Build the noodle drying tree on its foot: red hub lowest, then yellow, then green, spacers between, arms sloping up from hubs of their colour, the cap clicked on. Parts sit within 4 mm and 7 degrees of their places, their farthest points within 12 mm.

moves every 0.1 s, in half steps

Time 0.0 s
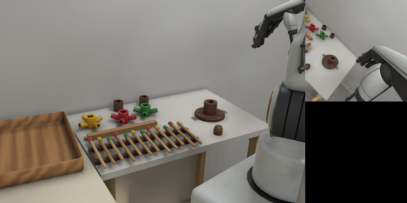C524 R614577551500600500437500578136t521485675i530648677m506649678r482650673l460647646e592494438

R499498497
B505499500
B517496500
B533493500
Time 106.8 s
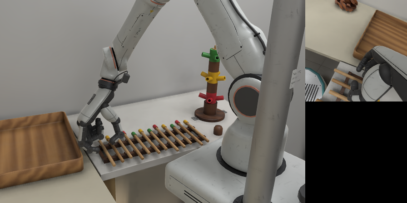C524 R464646486534593485412525461016t524543654i523600659m508562605r486557594l470555584e522505466

R503498499i501491497
Ri501490499
Rt501497500i501494500
Rt500498500i500495500
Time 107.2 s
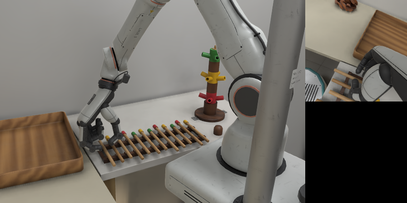C524 R464646486533593485412525461007t524547655i525589657m509562605r486557594l469555585e523504466

Rt500500499i500496500
Rt500501499i500497499r500500499l501500499
Rt501506497i502492497m500500496r500500496l501501497
R503504499t500499500i500499499m500500501r499500500l501500500
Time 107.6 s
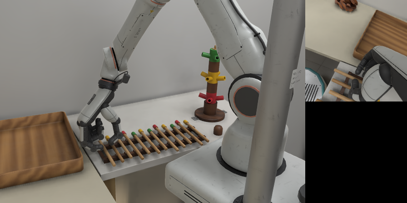C524 R464646486533593485412525461004t525548654i525585656m509562604r486557593l470556584e523504466

R501518498t500503499i500496499m500500499r500500499l500500499
R501526498t499499502i499503502m500500503r500500502l500499502
R501526498l500500501
R503516499t500499501
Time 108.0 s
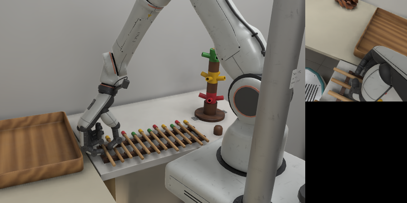C524 R463651486534593484412525461003t524549654i525585657m509562605r486557593l470555584e520507468

hold
hold
R502498501
hold
Rt500506500i501495500
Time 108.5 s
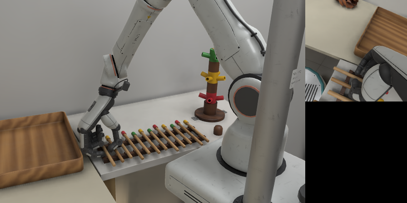C524 R463652486533593485412525461004t524548655i525585657m509562606r486557594l470555585e520507468

hold
Ri501494500
Rt500503500i500494500
Rt500498500i500495500
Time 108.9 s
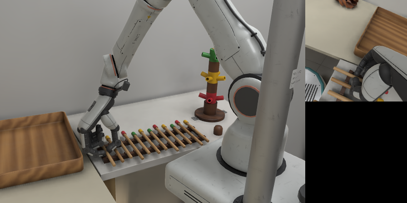C524 R463652486533593485411525461000t524554655i526579658m509562606r486557594l470555585e520507468

Rt500500499i500498499
Rt501502498i501497497m500500497r500500498l501500498
Rm500500496r500500496l501501496
Rt500505498i500496498m500499495r500500496
